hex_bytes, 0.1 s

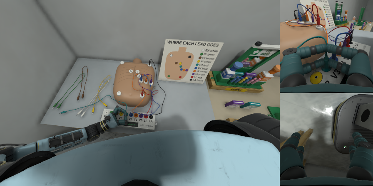R 303 930 -117, 1 100 -5, -98 0 -22, 112, tips 19 -66 131, 19 66 131, -19 66 131, -19 -66 131. L -75 577 179, 83 5 56, 56 2 -83, 0, tips 19 5 108, 19 -6 107, -19 -11 108, -19 10 107. Base. Head -9 62. Camera 1439, 0 88 47, 100 0 0

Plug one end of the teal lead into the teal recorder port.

8008008008008008000008008008008008008008008008008008008007EF806806800800800FF4800800800800800800800800800800800800800800800800800
